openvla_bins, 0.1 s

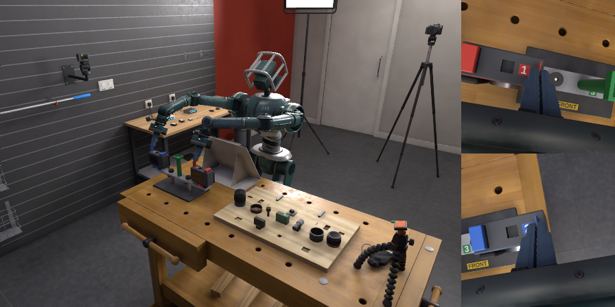R -465 -54 1990, -32 95 -3, -79 -24 56, 1. L -188 29 1792, -32 95 -4, -78 -24 57, 1. Base. Camera 969, -1 -92 -40

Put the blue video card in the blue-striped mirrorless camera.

128 129 128 128 128 128 1 128 129 129 128 127 127 1 128 128 128
